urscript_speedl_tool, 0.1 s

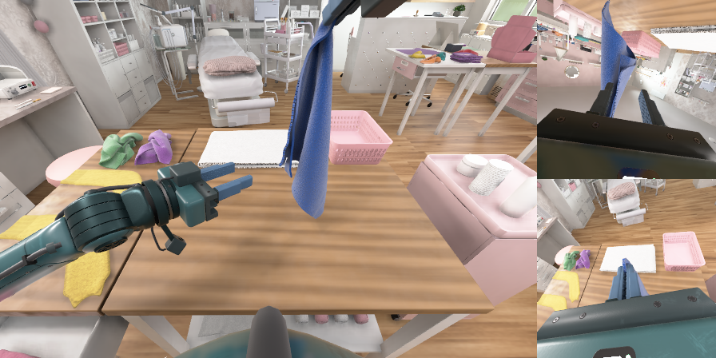R 92 16 381, -22 50 84, 97 0 26, 3. L -59 252 311, 74 16 66, -67 2 74, 45. Base. Head 0 40. Camera 1279, 0 64 77, 100 0 0

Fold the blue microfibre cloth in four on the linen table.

speedl(in_tool([0.000, 0.000, 0.000, 0.00, 0.00, 0.00]), a=5) # right
rq_move(255) # right
speedl(in_tool([0.000, 0.000, 0.000, 0.00, 0.00, 0.00]), a=5) # left
rq_move(150) # left
set_base([0.000, 0.000, 0.00])
set_head([0.00, 0.00])
